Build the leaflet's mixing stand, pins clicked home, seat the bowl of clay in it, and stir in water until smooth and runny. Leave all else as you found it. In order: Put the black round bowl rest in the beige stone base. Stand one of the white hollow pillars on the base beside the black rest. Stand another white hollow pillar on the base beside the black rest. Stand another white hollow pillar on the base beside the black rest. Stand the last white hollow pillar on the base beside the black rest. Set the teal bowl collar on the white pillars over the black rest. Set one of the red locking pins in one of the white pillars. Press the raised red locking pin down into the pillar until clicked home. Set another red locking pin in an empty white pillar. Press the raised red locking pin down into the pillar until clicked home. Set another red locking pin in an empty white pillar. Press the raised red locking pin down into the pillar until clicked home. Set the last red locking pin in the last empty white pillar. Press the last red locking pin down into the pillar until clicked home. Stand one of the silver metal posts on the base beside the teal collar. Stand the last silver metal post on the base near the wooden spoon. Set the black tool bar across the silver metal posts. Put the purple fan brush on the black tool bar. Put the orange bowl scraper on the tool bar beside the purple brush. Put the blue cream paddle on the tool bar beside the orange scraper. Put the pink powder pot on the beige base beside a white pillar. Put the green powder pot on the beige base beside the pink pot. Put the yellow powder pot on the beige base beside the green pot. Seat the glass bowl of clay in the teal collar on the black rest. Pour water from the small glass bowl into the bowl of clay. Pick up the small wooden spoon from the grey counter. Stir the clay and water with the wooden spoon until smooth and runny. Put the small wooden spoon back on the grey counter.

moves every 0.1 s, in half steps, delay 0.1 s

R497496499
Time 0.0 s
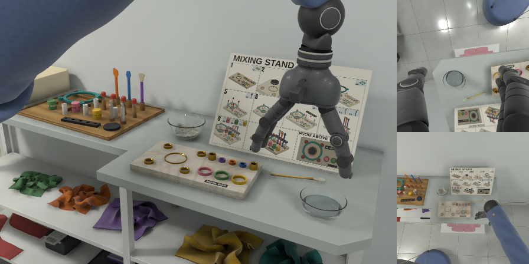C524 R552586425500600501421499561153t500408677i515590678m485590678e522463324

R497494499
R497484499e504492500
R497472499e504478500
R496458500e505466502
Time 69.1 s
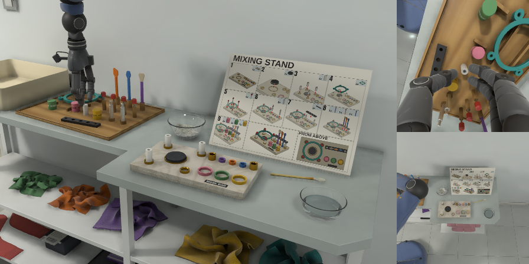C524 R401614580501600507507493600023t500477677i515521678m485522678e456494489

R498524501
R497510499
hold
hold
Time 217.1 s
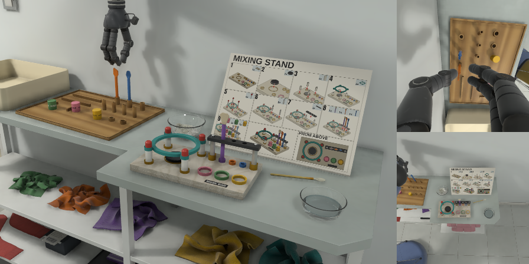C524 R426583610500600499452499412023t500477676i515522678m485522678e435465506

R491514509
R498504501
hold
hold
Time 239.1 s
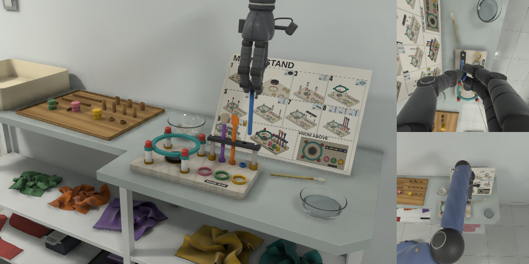C524 R536569484500600500459500409000t500489676i515508677m485508678e469455400

R496504500500500500500t500506497i500496498m500493497
Rt500506498
hold
R496498500
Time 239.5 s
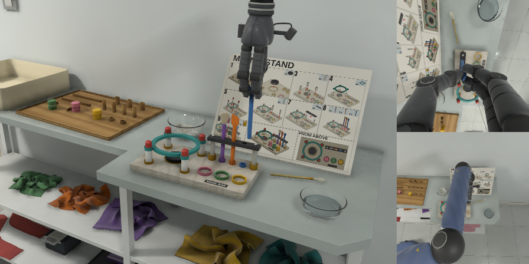C524 R536571484500600500459500409000t500489676i515508677m485508678e470457400

hold
R493498503498500501500
R485500509495500503500
R483504510494500501500
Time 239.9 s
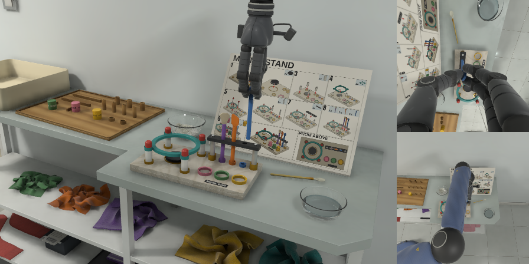C524 R535572485499600498459498409000t500489676i515508677m485508678e470457402

R487508506496500500500
R495508498
R496508497
R497506499
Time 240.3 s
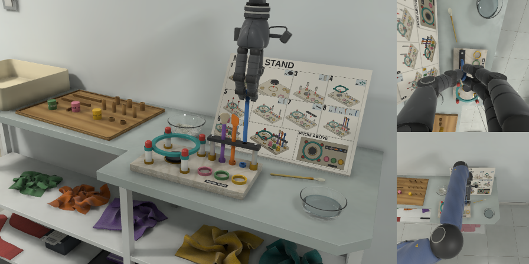C524 R534573485499600496459496409000t500489676i515508677m485508678e470457404

R496508500
R496508502
R496508502
R498504501
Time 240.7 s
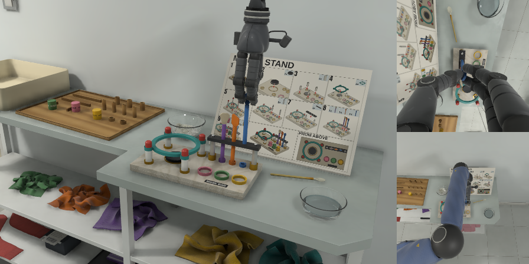C524 R534576486499600496459496409000t500489676i515508677m485508678e471458404

R497500499
hold
hold
hold
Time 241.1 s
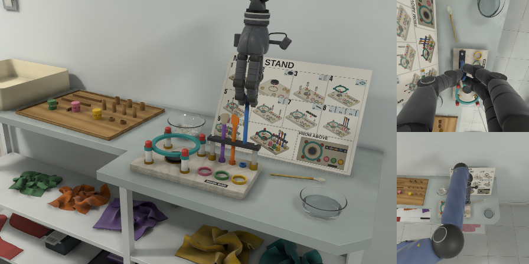C524 R534577486499600496459496409000t500489676i515508677m485508678e471459404

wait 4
R496512502
R496528502
R497540499
R497538499e513542505
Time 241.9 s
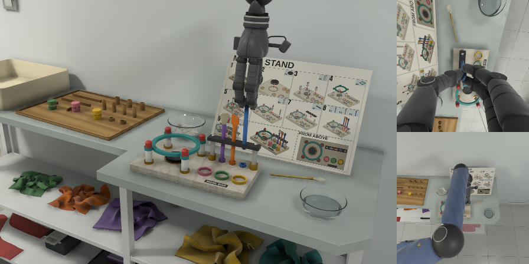C524 R534580486499600496459496409000t500489676i515508677m485508678e471460405

R496532500e513544500
R495526498e512538501
R496516500e508528503
R496512500e505520506
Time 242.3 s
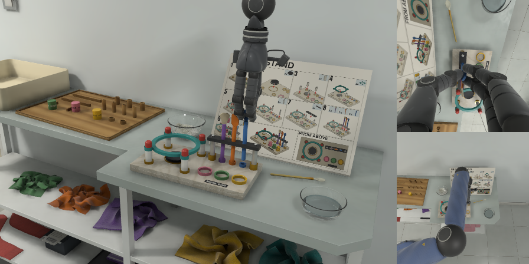C524 R534587486499600496459496409000t500489676i515508677m485508678e473467404

R498506501
R497508499
R496510500
R496512500
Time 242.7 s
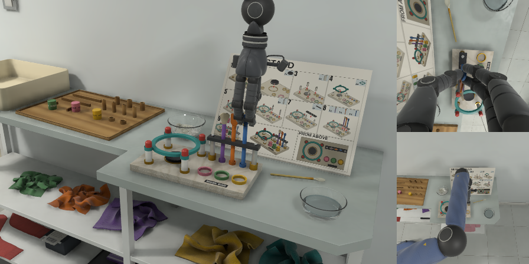C524 R534590486499600496459496409000t500489676i515508677m485508678e474469404

hold
R497500499
Rt500508497m500492497
Rt500509496i500495498
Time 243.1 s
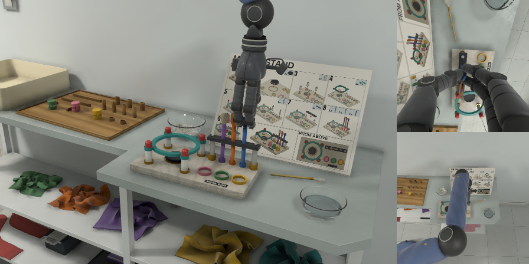C524 R534592486499600497459496409000t500489676i515508677m485508678e474470404

Rt500507497i500496498m500493497
Rt500502499i500499499m500498499
Rt500499500i500501500m500501500
Rt500497500i500502500m500502500
Rt500496500i500504500m500503500
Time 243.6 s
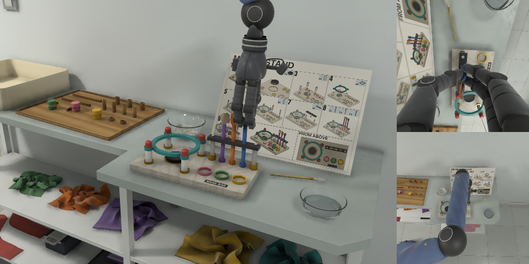C524 R534592486499600497459496409000t500489676i515508677m485509678e474470404

Rt500495500i500505500m500504500
Rt500488500i500513501m500513500
Rt500485500i500517501m500517500
Rt500487500m500515500
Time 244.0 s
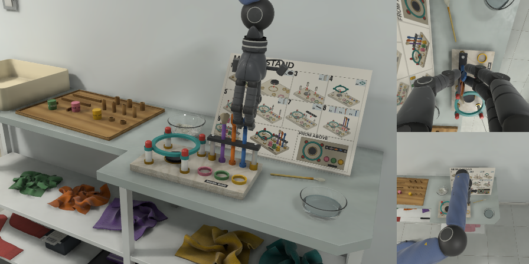C524 R534592486499600496459496409015t500480676i515517677m485517678e474470404

hold
Ri500504500
hold
R496494500
